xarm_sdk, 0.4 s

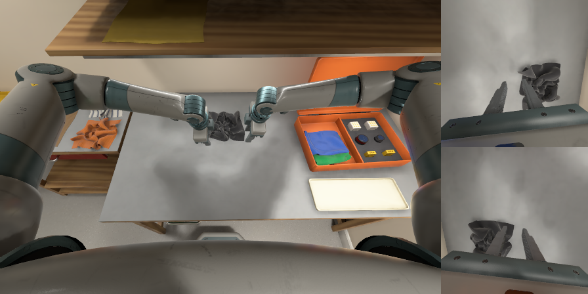R 598 -123 875, 20 9 -98, -98 1 -20, 42. L 581 56 876, 26 -10 -96, 97 -1 26, 42. Base. Head 0 58. Camera 126 1 1538, 52 0 -85, 0 -100 0
right.set_servo_cartesian([598.4, -123.2, 875.1, -168.7, 5.0, -89.5])
right.set_gripper_position(277)
left.set_servo_cartesian([580.9, 55.6, 876.1, 164.9, 5.6, 88.0])
left.set_gripper_position(277)
base.move(0.0, 0.0, 0.0)
head.move(0.0, 58.1)

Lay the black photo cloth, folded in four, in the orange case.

right.set_servo_cartesian([603.0, -107.4, 872.4, -169.7, 4.9, -89.6])
left.set_servo_cartesian([585.0, 72.0, 873.5, 165.8, 5.6, 87.7])
base.move(0.0, 0.1, 0.0)
head.move(-0.2, 58.0)
